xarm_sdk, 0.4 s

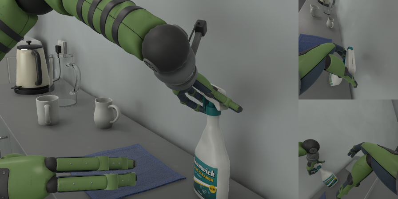R 538 60 229, 34 86 -37, 93 -26 25, 118, tips 15 -28 141, 23 110 144, 6 110 144. L 716 394 228, 71 40 -57, 63 -73 28, 78, tips 15 3 147, 25 -88 144, 6 -92 144. Camera 704 -325 457, -19 94 -29, 98 21 1
right.set_servo_cartesian([537.7, 59.5, 229.3, 145.6, -63.5, 105.8])
right.set_gripper_position(850)
right.move_thumb(15.1, -27.7, 140.8)
right.move_index(23.2, 110.2, 143.8)
right.move_middle(6.2, 110.4, 143.8)
left.set_servo_cartesian([715.9, 394.2, 228.2, 154.4, -50.5, 61.3])
left.set_gripper_position(561)
left.move_thumb(14.8, 2.6, 147.2)
left.move_index(25.2, -88.4, 143.9)
left.move_middle(5.7, -92.3, 143.7)

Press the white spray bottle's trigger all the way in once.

right.set_servo_cartesian([537.7, 59.7, 229.4, 145.5, -63.5, 106.0])
left.set_servo_cartesian([712.3, 400.9, 226.2, 156.1, -50.9, 59.9])
left.set_gripper_position(567)
left.move_thumb(14.0, 2.5, 147.2)
left.move_index(25.1, -90.0, 144.0)
left.move_middle(5.7, -93.6, 143.9)
